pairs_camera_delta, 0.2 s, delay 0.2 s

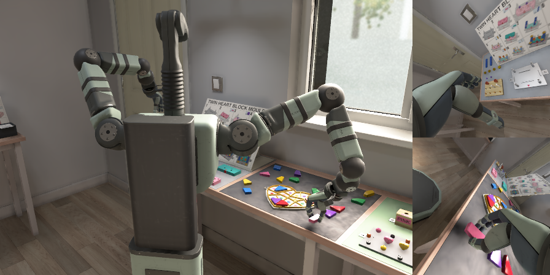R 385 280 1155, 3 95 31, -55 -24 80, 19, tips 13 22 104, 20 53 105, 5 54 106, -8 34 53. L -225 -118 1530, 2 95 31, -16 31 -94, 81, tips 13 10 103, 18 -89 104, 3 -89 105, -11 -90 102. Base. Camera 661, -2 -95 -31

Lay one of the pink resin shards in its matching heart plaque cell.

R: position x=-18 y=-43 z=+43 rotation rx=+0.0 ry=-21.2 rz=-7.0 grip=-15 thumb thumb_x=+0 thumb_y=+8 thumb_z=-2 index index_x=+0 index_y=-4 index_z=-1 middle middle_x=+0 middle_y=-5 middle_z=-2 ring ring_x=+0 ring_y=+0 ring_z=-2 | L: position x=+0 y=+0 z=+0 rotation rx=+0.0 ry=+0.0 rz=-0.1 | base forward=+0 left=+0 turn_left=+0.0
